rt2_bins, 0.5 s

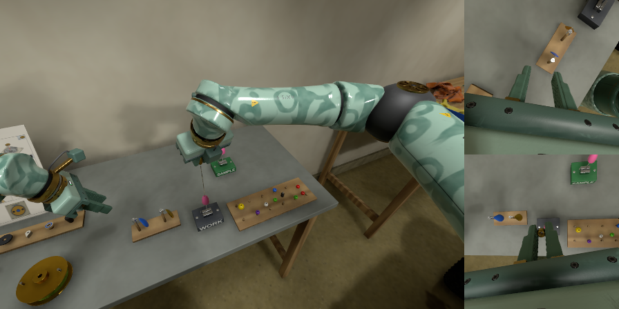R 510 -24 1114, 42 17 -89, 36 -93 -1, 13. L 513 245 1006, 23 -40 -89, -86 -50 0, 35. Base. Camera 123 -19 1463, 73 -17 -66, -22 -97 0

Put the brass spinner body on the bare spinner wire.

0 128 128 119 128 128 128 235 128 128 128 128 128 128 175 128 128 128
